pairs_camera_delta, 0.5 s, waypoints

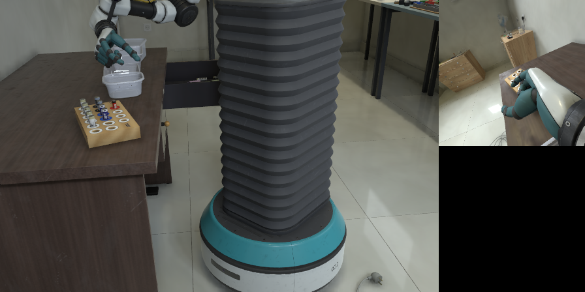R -255 -242 1160, 75 63 -18, -47 32 -82, 34, tips 15 13 124, 15 80 125, 6 43 74, -10 40 66, -21 39 60. Base. Camera 1141, -3 -91 -42

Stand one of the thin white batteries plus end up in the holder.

position x=+113 y=-26 z=+154 rotation rx=+27.2 ry=-17.4 rz=-18.5 grip=-1 thumb thumb_x=+0 thumb_y=+0 thumb_z=+0 middle middle_x=-1 middle_y=+0 middle_z=+0 ring ring_x=+0 ring_y=+0 ring_z=+0 little little_x=+0 little_y=+0 little_z=+0 | base forward=+0 left=+0 turn_left=+0.0
